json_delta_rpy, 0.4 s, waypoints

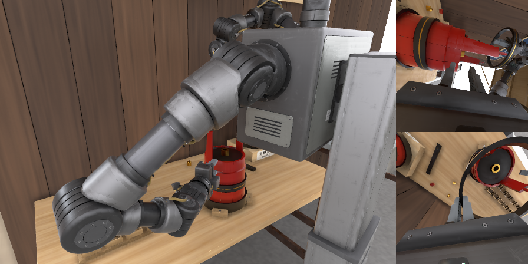R 460 -123 393, 1 0 -100, -70 71 -1, 6. L 286 88 219, 41 -91 0, 0 0 100, 32. Base. Camera -227 657 631, 68 -65 -35, -69 -72 0

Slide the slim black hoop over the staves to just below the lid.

{"right": {"position": {"x": -51.5, "y": 30.9, "z": -11.1}, "rotation": {"roll": 0.1, "pitch": 0.8, "yaw": 4.9}, "grip": 0.00}, "left": {"position": {"x": 0.4, "y": -0.5, "z": -0.6}, "rotation": {"roll": 0.1, "pitch": 0.0, "yaw": 0.0}}, "base": {"forward": -0.2, "left": 0.0, "turn_left": 0.0}}
